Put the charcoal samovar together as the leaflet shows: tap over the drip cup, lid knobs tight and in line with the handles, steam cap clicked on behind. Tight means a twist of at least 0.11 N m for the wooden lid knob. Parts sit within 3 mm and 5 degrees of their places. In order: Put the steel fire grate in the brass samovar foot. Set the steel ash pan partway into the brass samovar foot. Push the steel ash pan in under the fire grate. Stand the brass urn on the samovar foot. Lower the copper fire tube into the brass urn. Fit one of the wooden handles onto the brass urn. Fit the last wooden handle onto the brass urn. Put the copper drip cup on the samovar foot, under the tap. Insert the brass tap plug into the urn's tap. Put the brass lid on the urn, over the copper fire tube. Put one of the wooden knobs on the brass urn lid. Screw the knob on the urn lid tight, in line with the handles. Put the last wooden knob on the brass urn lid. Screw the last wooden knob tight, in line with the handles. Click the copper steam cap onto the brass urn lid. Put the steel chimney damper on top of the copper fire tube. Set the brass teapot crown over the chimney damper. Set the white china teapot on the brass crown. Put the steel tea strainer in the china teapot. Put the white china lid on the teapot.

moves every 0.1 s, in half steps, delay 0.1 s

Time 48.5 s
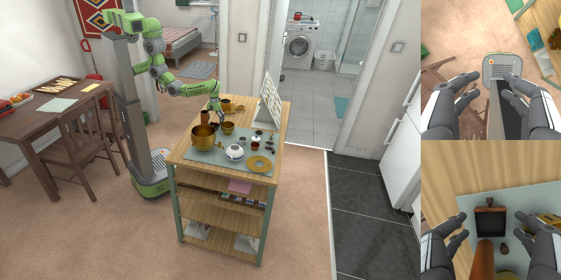C536 R501724609500600500590500457086t518449647i518551647m482551647r482449647e436680645 L389731752500600500559500419040t518528646i518472646m482472646r482528646e315679733

hold
R498518501
R498538501t500505500i500498500m500497500r500503500
R498544501t500511500i500492500m500492500r500508500
R498534501t500513500i500488500m500488500r500512500
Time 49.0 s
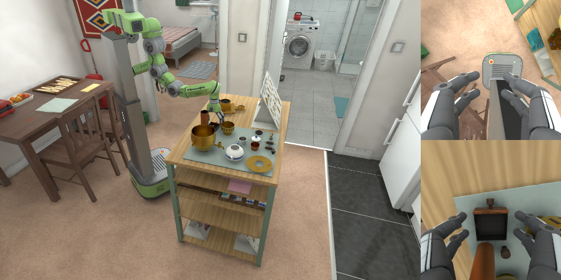C536 R501728609500600500590500457084t518450647i518550647m482551647r482450647e435681646 L388731752500600500559500419040t518528646i518472646m482472646r482528646e315679733

R498520501t500508500i500488500m500488500r500512500
Rt500495500i500499500m500499500r500501500
Rt500502499i500491499m500491499r500508499
Rt500510498i500482497m500481497r500519497
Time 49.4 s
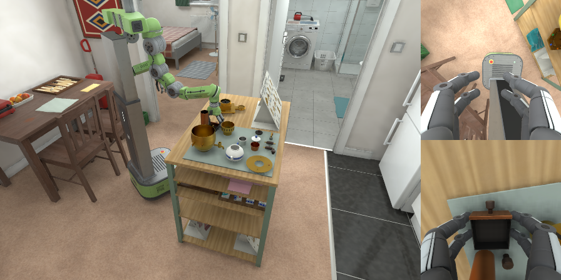C536 R501733609500600500590500457069t518457647i518541647m482542647r482459647e435683646 L388731752500600500559500419040t518528646i518472646m482472646r482528646e315679733

Rt500514498i500476496m500475496r500525496
Rm500477496r500524496
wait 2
R500482510500498500500
R503466523500496500500
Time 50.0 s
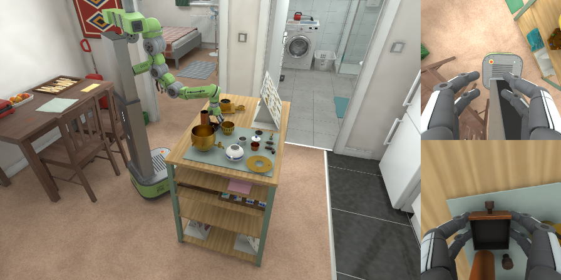C536 R501733609500600500590500457065t518459646i518539646m482540646r482459646e435683646 L389731752500600500559500419040t518528646i518472646m482472646r482528646e315679733

R509454549498494500500
R514452577498492500500
R520454597498488500500
R522456606500488500500
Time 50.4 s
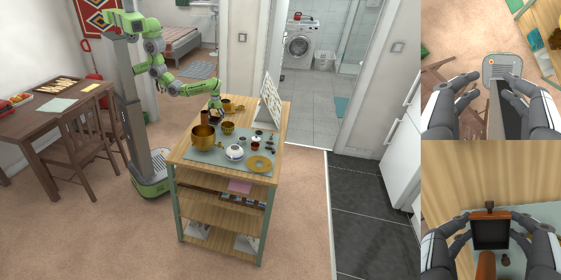C536 R504724621500600499592499461065t518459646i518539646m482540646r482459646e434682649 L389731752500600500559500419040t518528646i518472646m482472646r482528646e315679733

R523460610500488500500
R523460610500488500500
R523462608500486500500
R523466610500486500500
